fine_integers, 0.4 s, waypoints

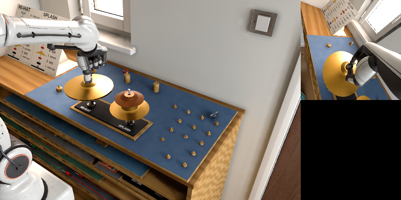R 507 107 156, 2 2 -100, 77 63 3, 5, tips 23 46 155, 26 84 156, 9 62 93, -14 58 83, -30 58 75. Base. Camera -180 -644 752, 68 45 -58, 56 -83 2
50681,10668,15605,13402,28312,418,509,2316,4637,15480,2553,8388,15594,898,6166,9290,-1363,5771,8298,-3024,5798,7496,0,0,0

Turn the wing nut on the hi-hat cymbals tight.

50529,10612,15728,18293,25257,339,578,2428,4684,15372,2560,8422,15599,898,6209,10011,-1424,5791,8876,-2962,5655,8012,2,-15,-2
